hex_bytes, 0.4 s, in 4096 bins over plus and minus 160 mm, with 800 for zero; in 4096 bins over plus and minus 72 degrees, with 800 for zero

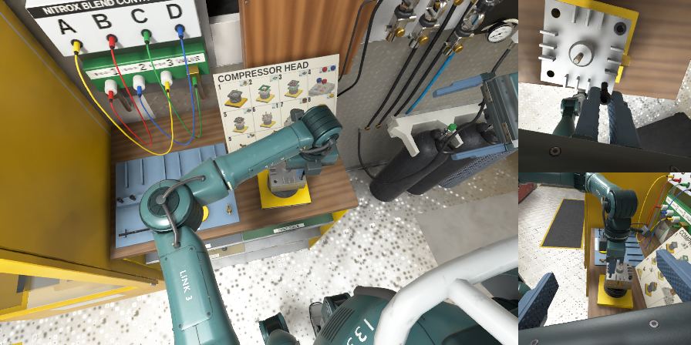R 349 412 291, -95 29 -13, -22 -31 92, 110. L 114 631 298, 0 100 3, 99 0 12, 12. Base. Camera 807, 0 91 42, 100 0 0

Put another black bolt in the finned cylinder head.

8008008008008008000007FD80088A800800800EDC800800800
